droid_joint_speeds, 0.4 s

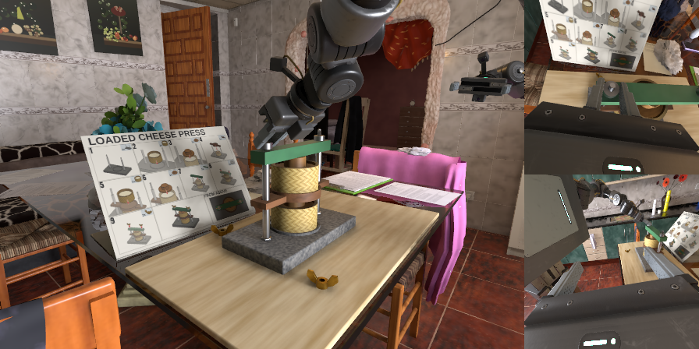R joints 42 43 -28 125 -58 39 -119, 360 -97 371, -35 93 -10, 93 36 10, 110. L joints 61 107 -85 134 -15 -34 -76, 417 549 261, 79 14 -59, 17 -99 0, 27. Torso joints 777. Base. Camera -129 855 337, 86 -46 -23, -48 -88 -1

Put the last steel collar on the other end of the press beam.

[0.00, 0.00, 0.00, 0.00, 0.00, 0.00, 0.00, 0.00, 0.00, -0.01, -0.03, -0.01, 0.04, 0.00, -0.03, 1.00, 0.000, 0.000, 0.000, 0.000]
